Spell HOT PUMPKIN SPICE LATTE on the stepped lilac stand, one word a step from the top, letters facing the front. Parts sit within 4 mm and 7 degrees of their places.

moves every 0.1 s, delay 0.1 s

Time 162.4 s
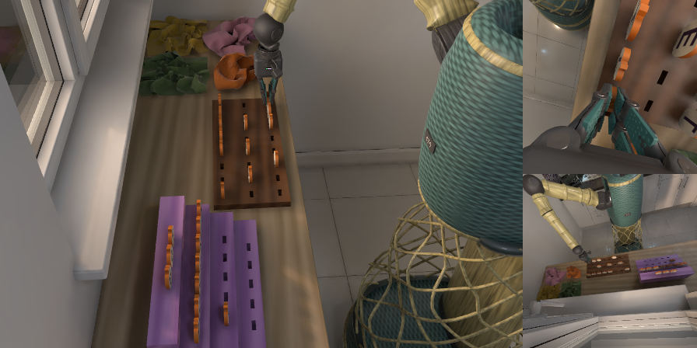C544 R505742595500600500400500492007e565583625

R500459489e527482499
R498460474e516480490
R496469459e499481480
R494481449e484484472
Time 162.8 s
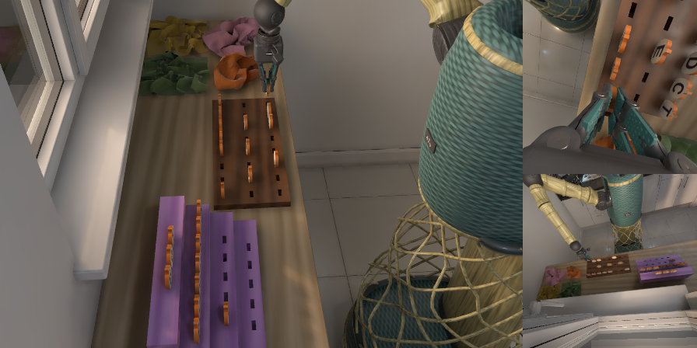C544 R505726590499600500400499492007e574576624

R493491444e476488468
R494497443e471491465
R494499444e470492464
R494500443e470493462
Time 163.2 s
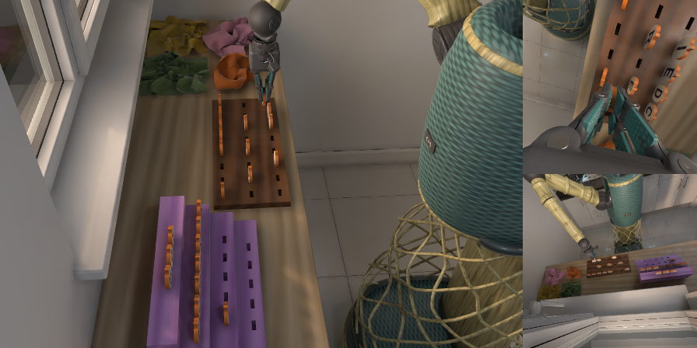C544 R502721567500600501400500492007e564569609

R494500442e471495460
R494500443499501500500e473496460
R494500443e475498459
R493500443e477499459
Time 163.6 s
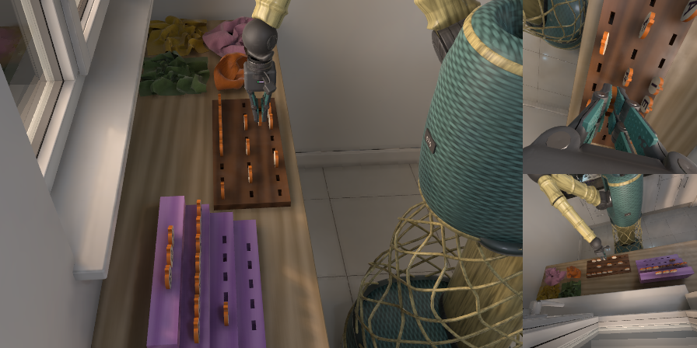C544 R499721543500600501400500492007e551566591

R493500442e478501459
R493500442e479502459
R494500443e481502458
R493500443e483504459
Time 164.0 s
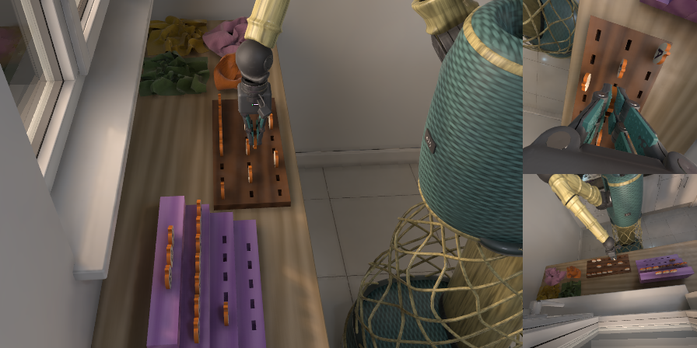C544 R496721518500600501400500493007e542565572

R493500443e484505459
R493500443e486506460
R493500443e487507460
R494501442e487509461
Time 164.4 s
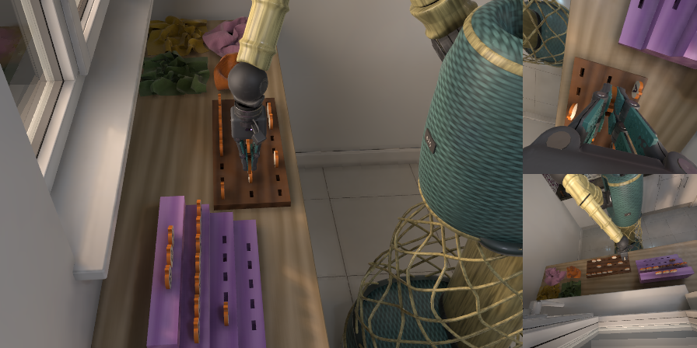C544 R493721494500600500400501493007e535567553

R494500443e488510461
R493500443e490510461
R493500443e491512462
R494500443e492513462
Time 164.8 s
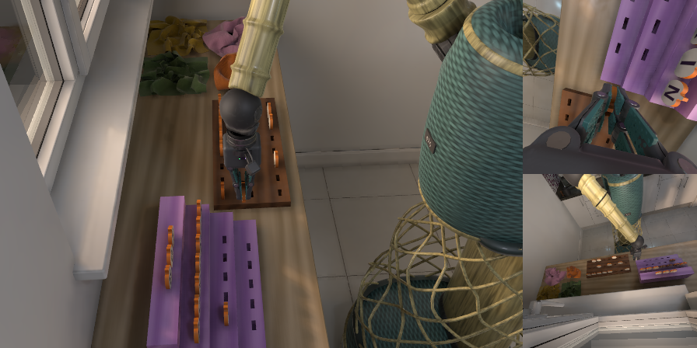C544 R490721469501600500400501493007e530571536

R494500443e493513462
R493500444500500501500e494514462
R494500444e495516462
R494501443e496517462
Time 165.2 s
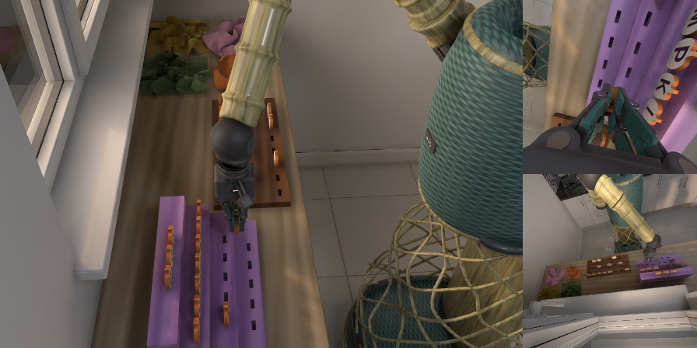C544 R487721444501600501400501493007e526577519

R494502444e496519462
R494505447e496521463
R494509452e496522466
R496513466
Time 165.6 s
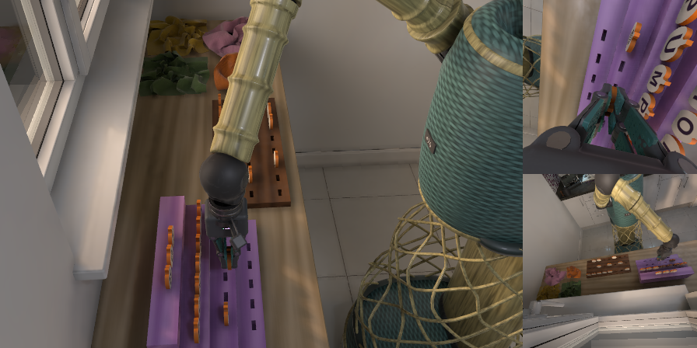C544 R484722420501600501400501493007e524585502

R498515480
R499511493
R499506499
R499502501
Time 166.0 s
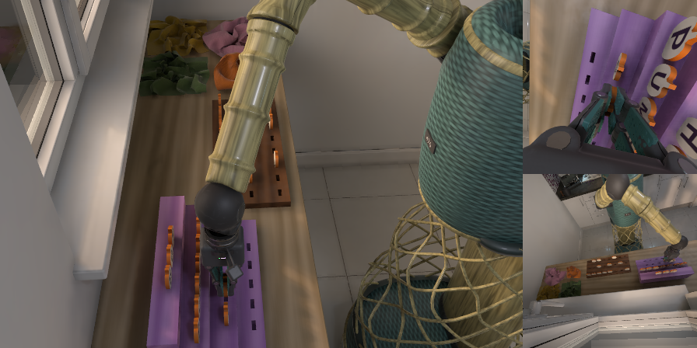C544 R483727410500600500400500493007e523592493

hold
R500501500
hold
hold
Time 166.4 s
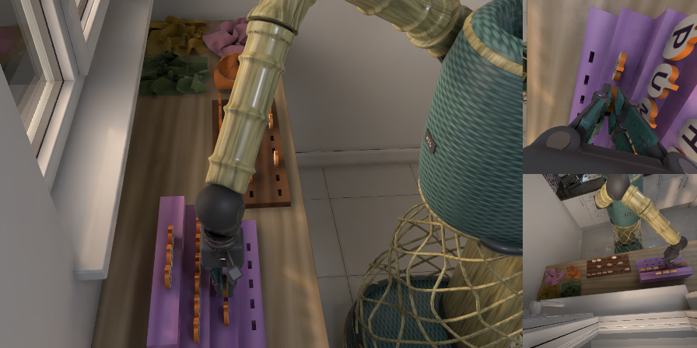C544 R483728410500600500400500493007e523592493

hold
R501500500
R501503500
R501505500
R500505500
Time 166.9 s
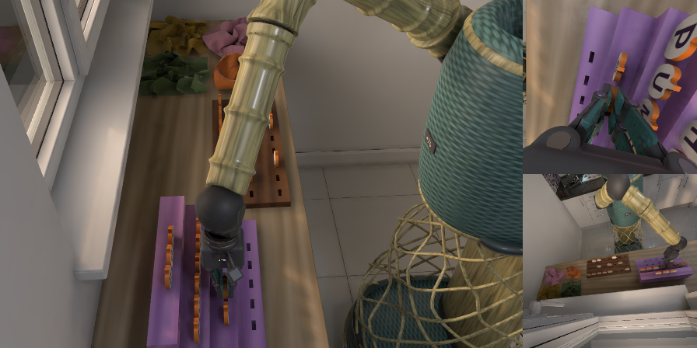C544 R483729410500600500400500493007e523593493

R500505500
R500505500
R501505500
R501505500
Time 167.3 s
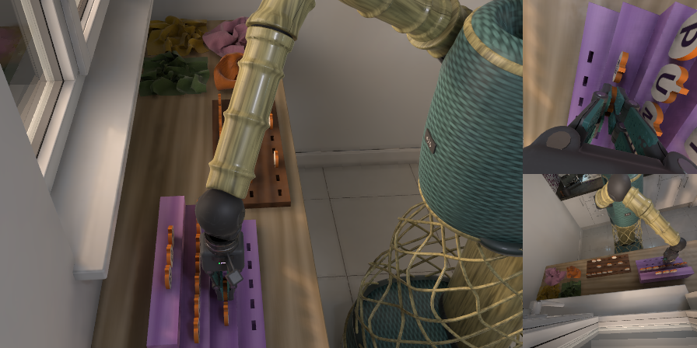C544 R483731410500600500400500493007e522594492

R500505500
R500505500e497504501
R500504500
hold
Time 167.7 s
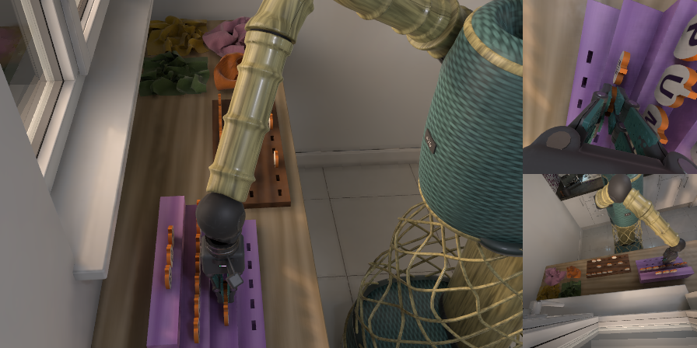C544 R483734410500600500400500493007e521595491

hold
R500500500500500500514
hold
hold
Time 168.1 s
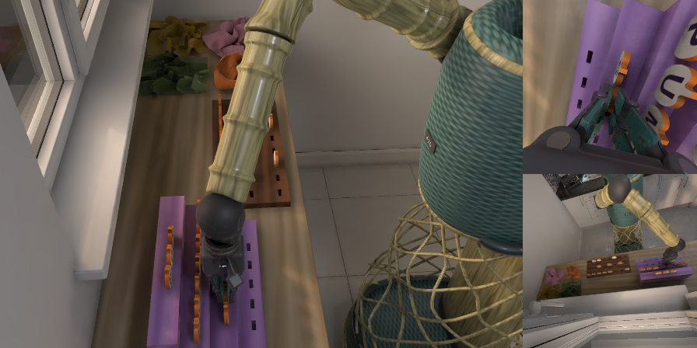C544 R483734410500600500400500493008e521596492

hold
R500494500
R500484500
R500476504
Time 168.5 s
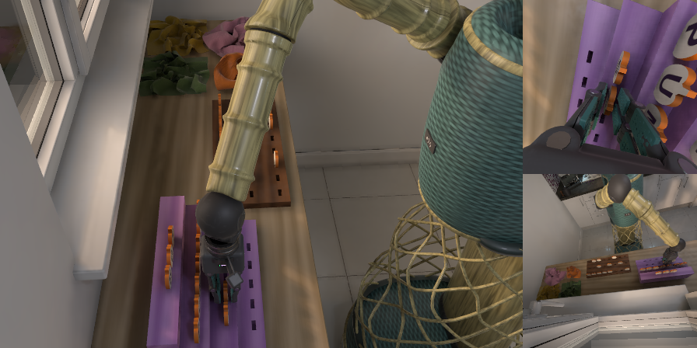C544 R483732410500600500400500493021e521595492

R500473512e504482518
R498477527500500500509e502481528
R496485543e500481536
R495493554e499483540
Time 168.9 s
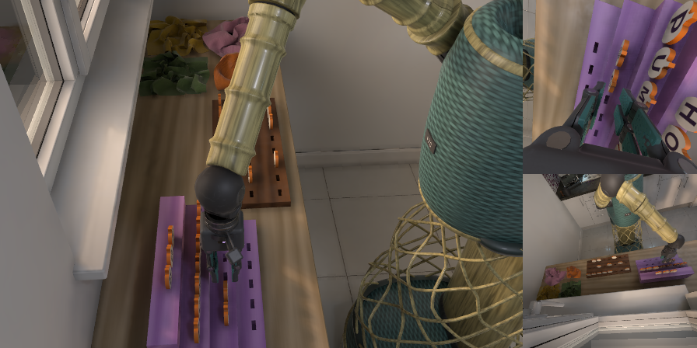C544 R483722418500600500400500493030e523588499

R494498556e498486540
R494500555e498489539
R495501555e499490539
R495502556e500491539
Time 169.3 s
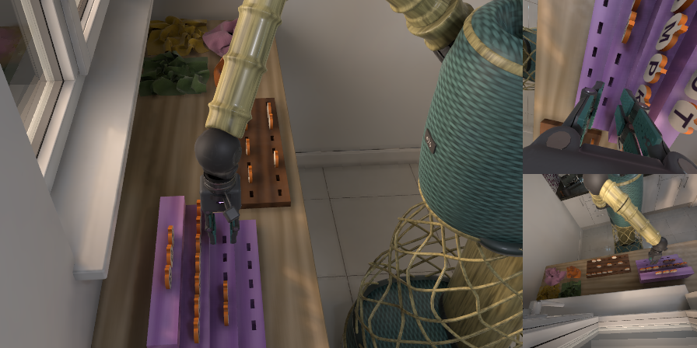C544 R480721442500600499400500493030e523581517

R495502556e501492539
R495501555e502493539
R495501555e503495540
R494501555e503496540
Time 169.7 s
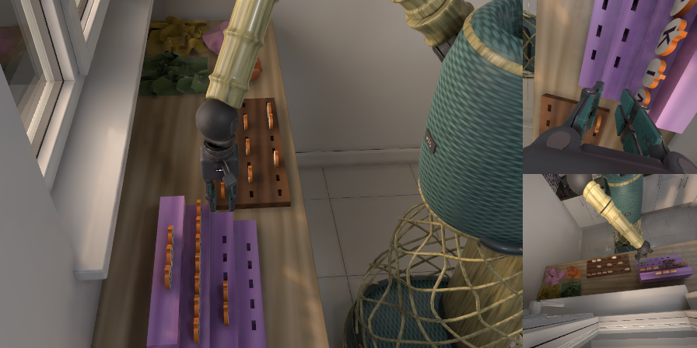C544 R478722466500600499400500493030e524577534

R495502555e504497540
R495502555e505497540
R495502555e507499540
R495501555e508500540
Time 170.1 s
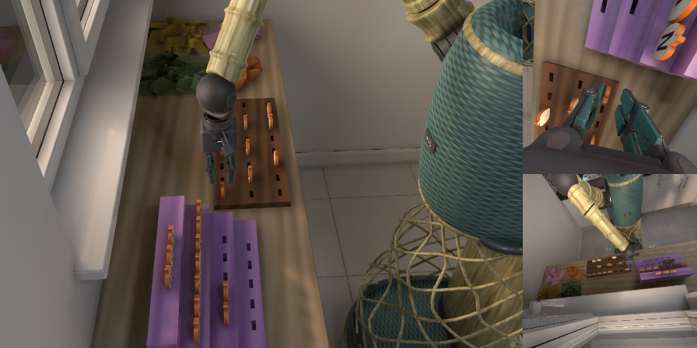C544 R476723491500600499400500493030e526576553

R495501555e509501541
R495502555e509502540
R495503555e510504540
R494505553
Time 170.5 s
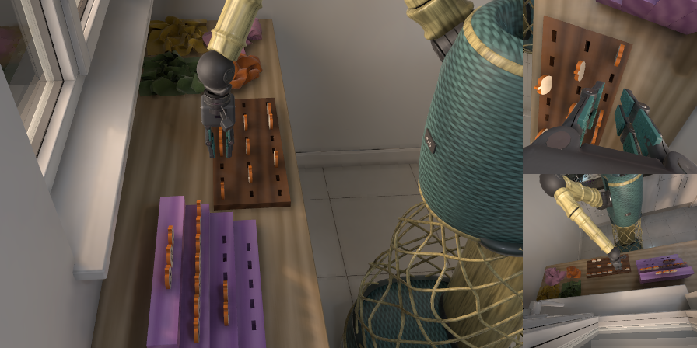C544 R474724515500600499400500493030e530576571

R495508550
R496512540e503509525
R498515525e498511516
R499514512e495508505
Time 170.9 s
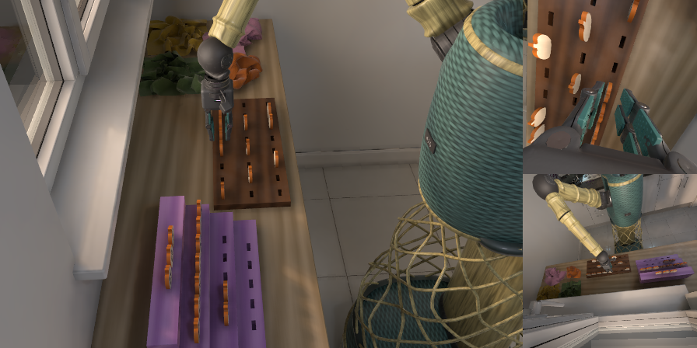C544 R472728534500600499400500493030e533579586

R499507503501499500500e496503498
R500501499e498500497
R500500499500500500500e499500498
hold
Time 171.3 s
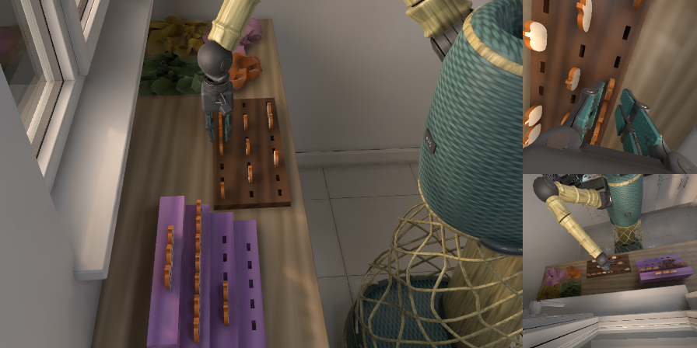C544 R472731536500600500400500492030e532582587

hold
hold
R501499499
hold
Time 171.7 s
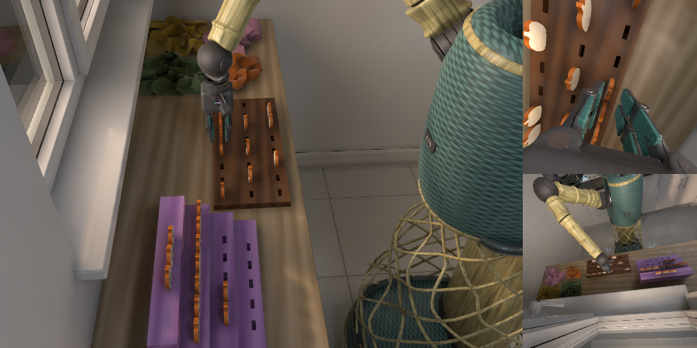C544 R472731536500600500400500492030e532582587

R501499499
R501499499
hold
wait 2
R500509499
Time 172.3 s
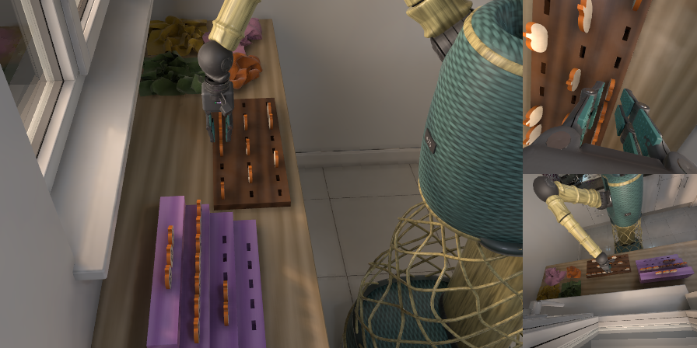C544 R472731536500600500400500492030e532581587

R501518499
R501524499
R501523499e487512493
R501517500
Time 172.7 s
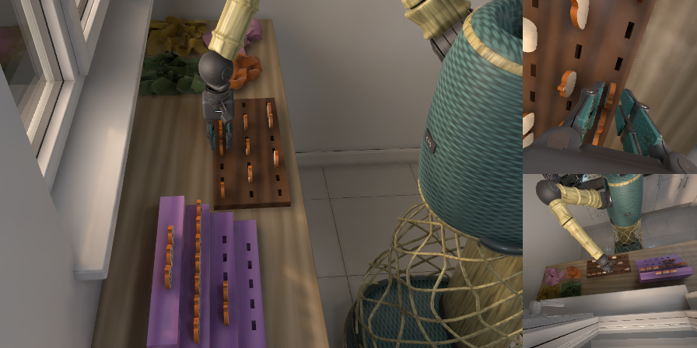C544 R472739536500600500400500492030e528584584

R500511500
hold
hold
R501500500500500500470
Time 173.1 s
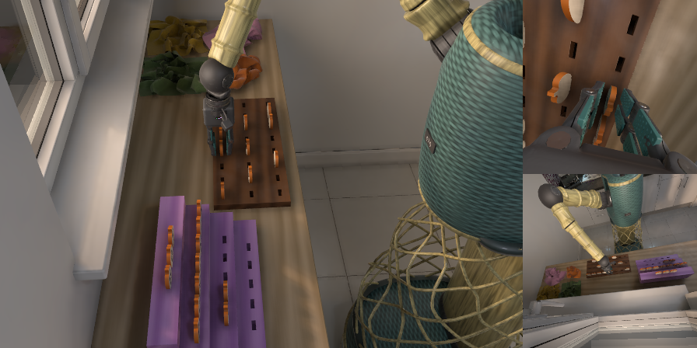C544 R472743536500600500400500492030e525587582

R501500500
hold
hold
hold
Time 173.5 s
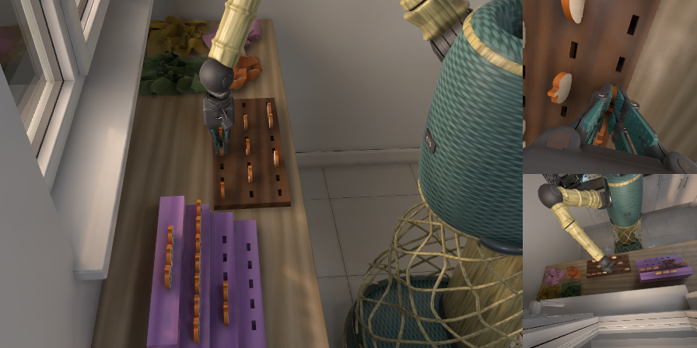C544 R473743536500600500400500492007e525587582

hold
R500498500
R500492500
R500484498
R501472492e513486505
R502463483e516482502
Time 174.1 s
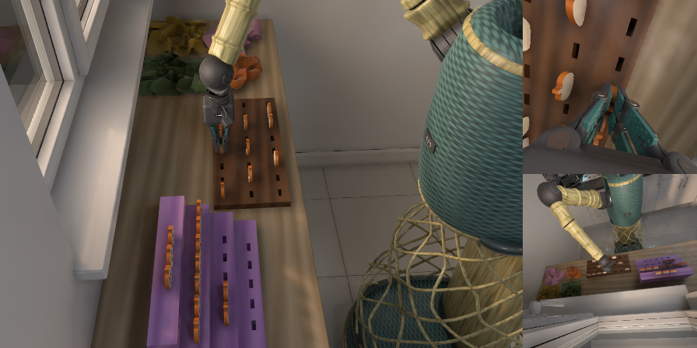C544 R473740536500600500400500492007e527585583

R504466469e511482488
R505475455e502486475
R504485447e495490465
R504492444e492494461
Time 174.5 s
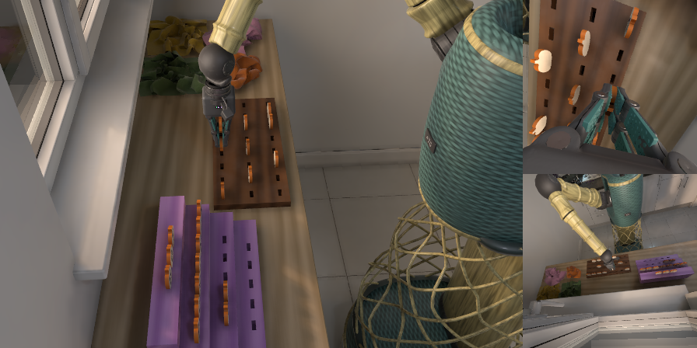C544 R474726523500600500400500492007e531578578

R506496444e491497460
R506497445e491498460
R505497444e492500461
R505498444e493502460
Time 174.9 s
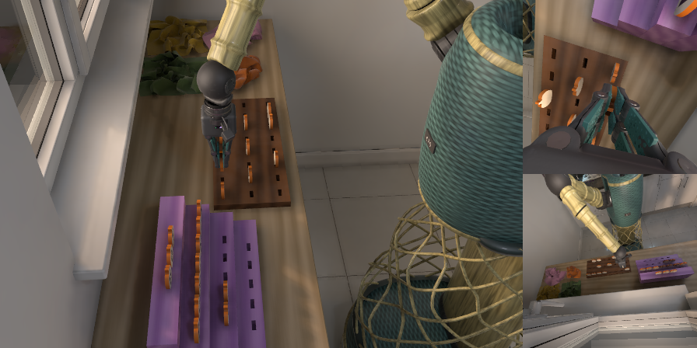C544 R476723499500600500400500492007e528575560

R505498444e494502460
R505497444e495503461
R505498445e495504461
R506498444e496505461
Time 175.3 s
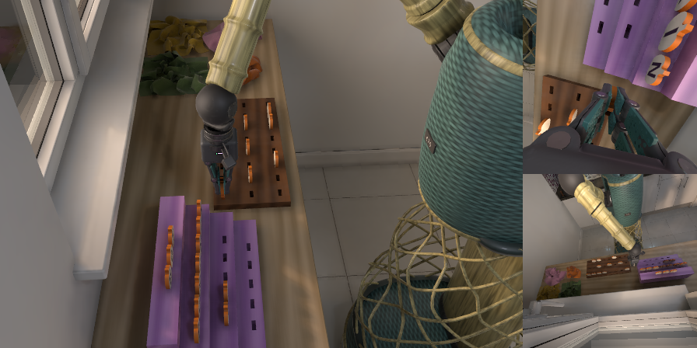C544 R478722475500600500400500492007e525576542

R505498444e498506461
R505498445e499508461
R505499445e499509461
R505500445e499511461
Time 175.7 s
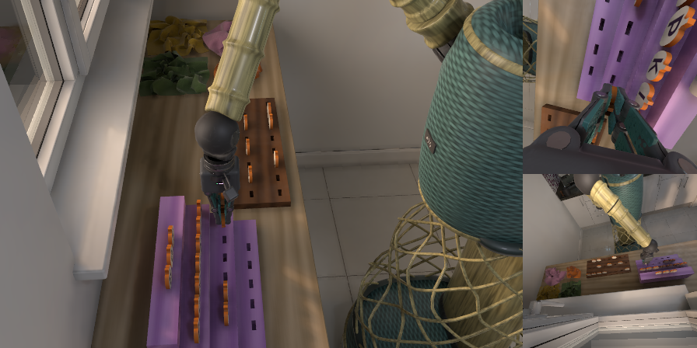C544 R480722450500600500400501492007e523579524

R505503447e499513462
R505507453500501501500e499515465
R504511466e498514473
R502514481e497512482
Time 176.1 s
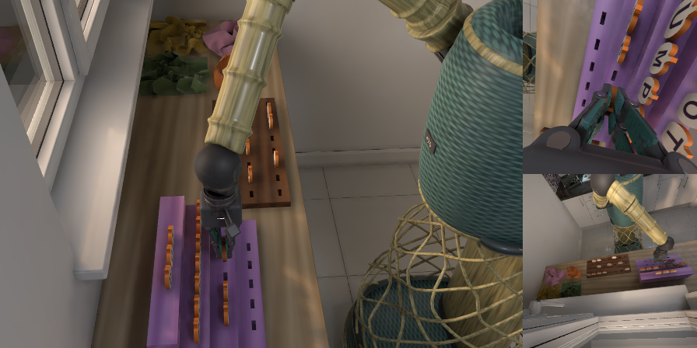C544 R482723428500600501400500493007e523585508

R501511492e497507491
R500506498e499503497
R500503501e500501500
Re500501500
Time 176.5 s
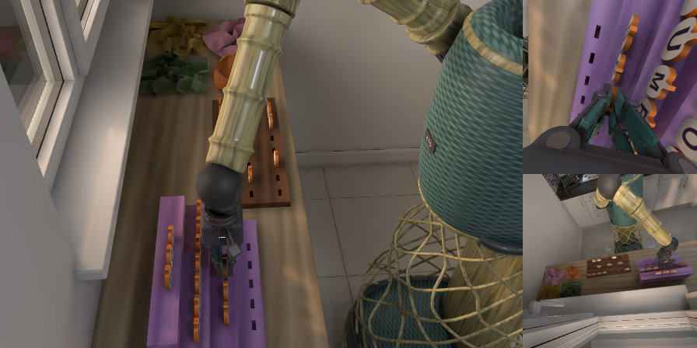C544 R482728422500600500400500493007e522588502

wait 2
R500500500
hold
R499501501
hold
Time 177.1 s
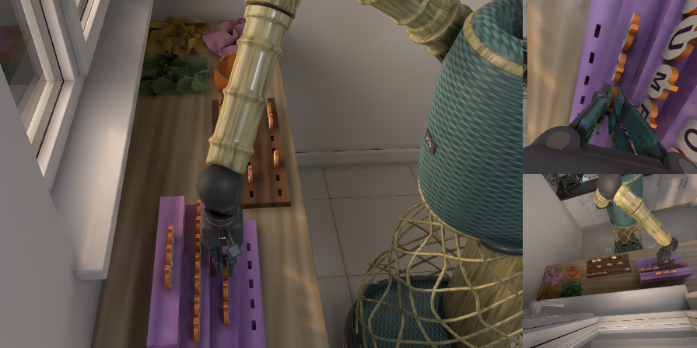C544 R482728423500600500400500493007e522589502

hold
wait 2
R501501500
R501503500
R501505500
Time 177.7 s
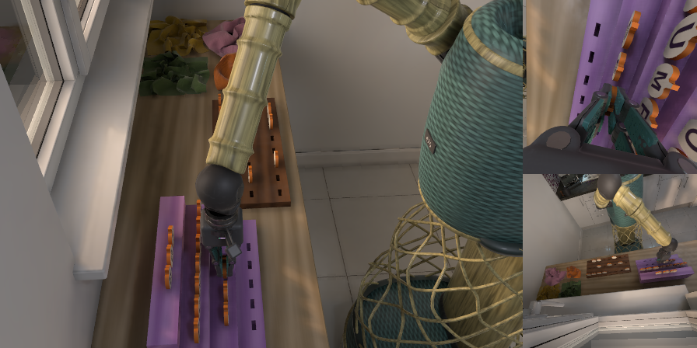C544 R482729423500600500400500493007e521589502

R500505500
R500505500
R500505500
R500505500
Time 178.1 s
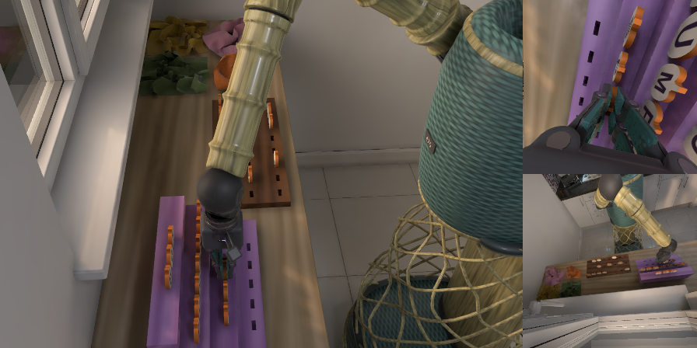C544 R482731423500600500400500493007e521590501

R500505500
R500505500
R501504500
R501502500
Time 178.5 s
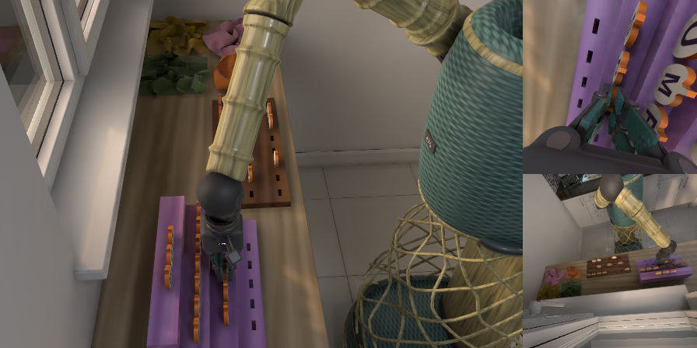C544 R482733423500600500400500493007e521591500

hold
hold
R500500500500500500514
hold
hold
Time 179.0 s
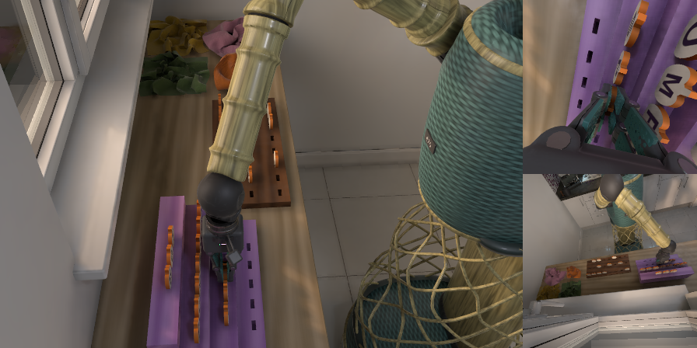C544 R482734423500600500400500493014e521591500

hold
R500495500
R500485500
R500477504e503488513
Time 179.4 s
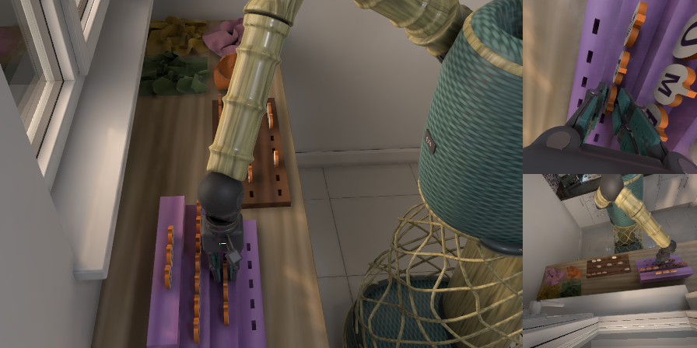C544 R482732423500600500400500493021e521591500

R500473510
R498477523
R496484539500500499500
R496492550500500499509e500487541
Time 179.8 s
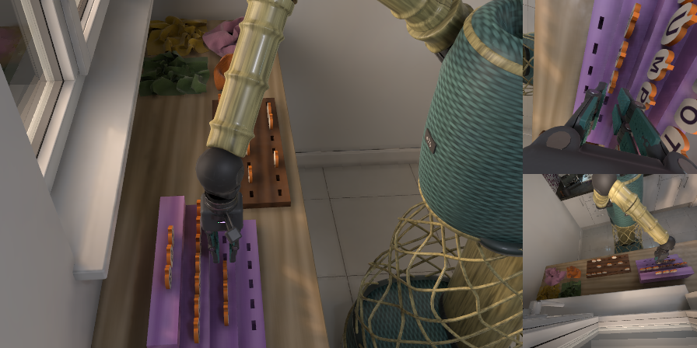C544 R482723428499600500400499493021e523584507

R495497554e499490542
R495500554e500491540
R495501552e500492538
R495502552e501493538
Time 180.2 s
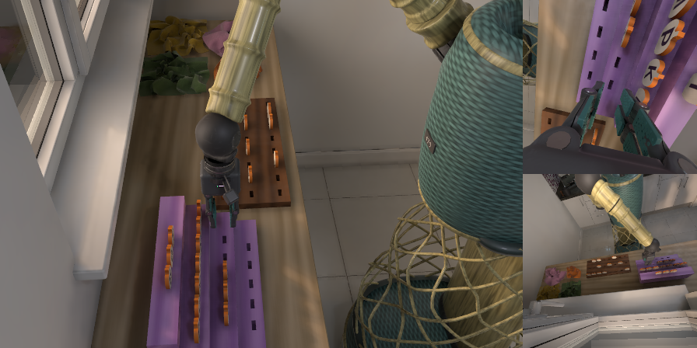C544 R480721453500600499400500493030e524579525

R495502553e502494538
R495502554e504495539
R495501554e505496539
R495501553e505497539
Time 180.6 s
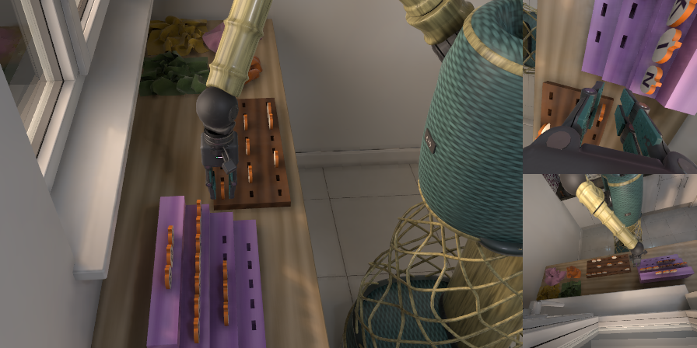C544 R478722473500600499400500493030e525576542

R495501552e506498539
R496502553e507499538
R495501553e508500539
R496501552e509501539
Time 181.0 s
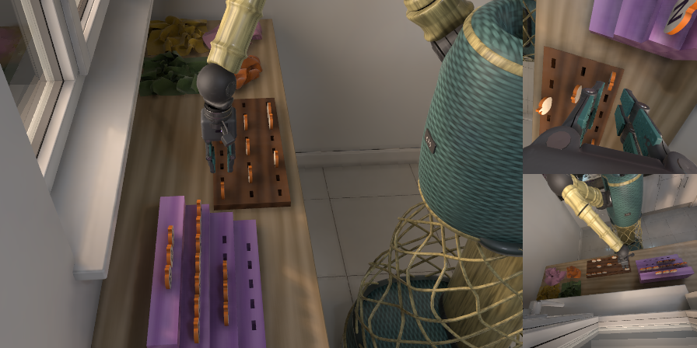C544 R476722500500600499400500493030e528575560

R495502553e510503538
R495502553e511503538
R495501552e512504538
R496501552500499500500e513505538
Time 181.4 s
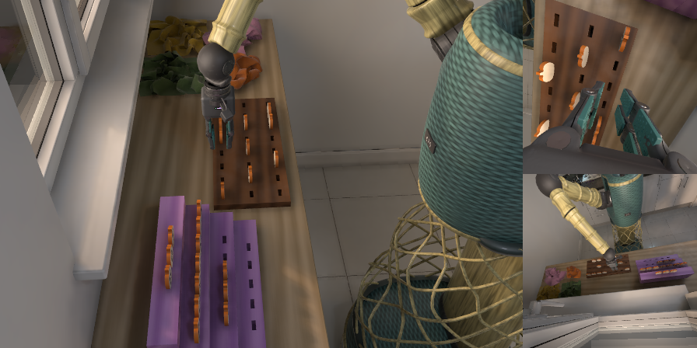C544 R474723520500600500400500493030e532577578

R495502553e514506538
R495502553501500500500e514507537
R495502553e515509535
R495502553e516509534
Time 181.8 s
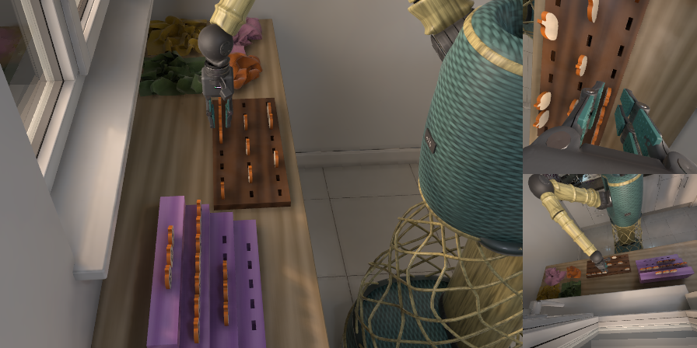C544 R472724546500600499400500492030e538580595

R495502552e516510534
R495505550e514512531
R496510546e511513526
R496512537
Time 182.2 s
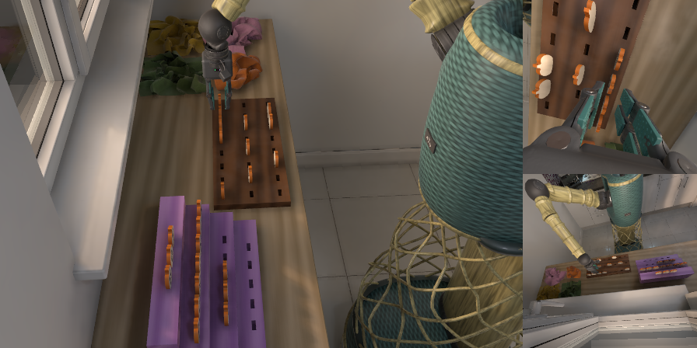C544 R470726569500600500400500492030e546585610

R498513523
R499512511
R499507502
R500502499
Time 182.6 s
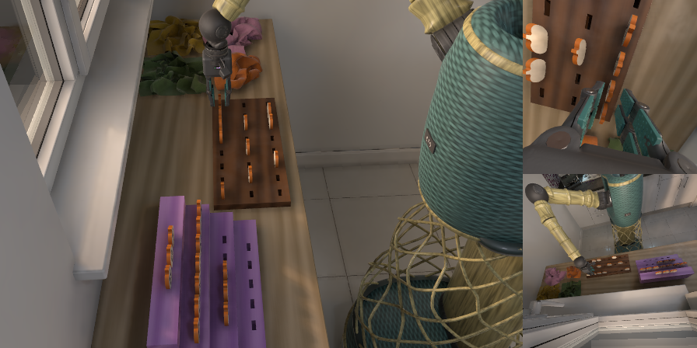C544 R469732578500600500400500492030e547589616

R501500499500500500500
hold
hold
hold
hold
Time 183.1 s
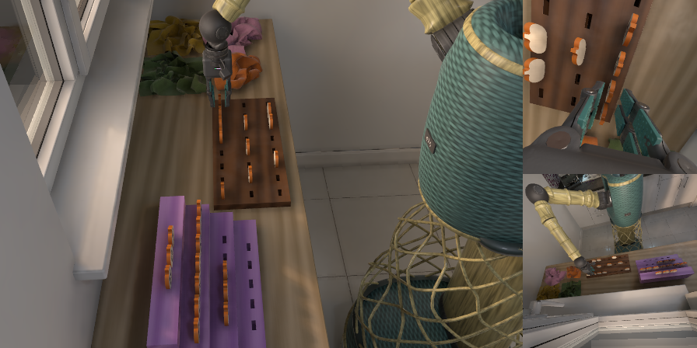C544 R469732578500600500400500492030e546589615

R500499499
hold
R500499499
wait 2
R501508499
R501517500e491509500
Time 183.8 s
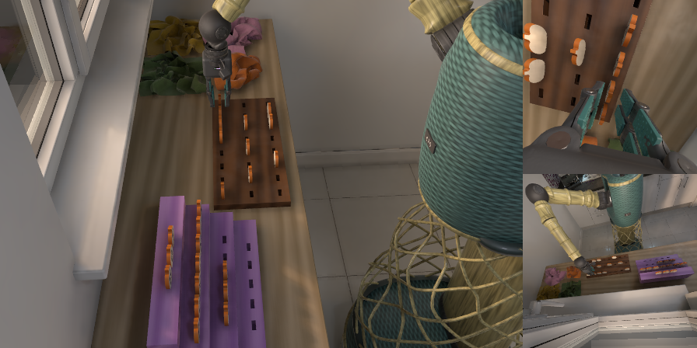C544 R469732577500600500400500492030e546589615

R500522500e489512500
R500521500
R500515500
R500509500
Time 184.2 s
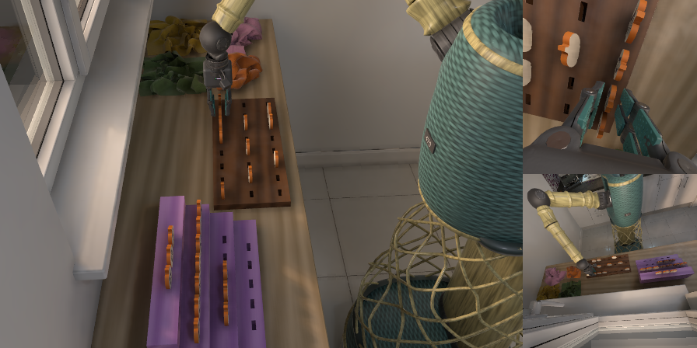C544 R469741578500600500400500492030e542593615

R500503499
hold
hold
R500500500500500500470
hold
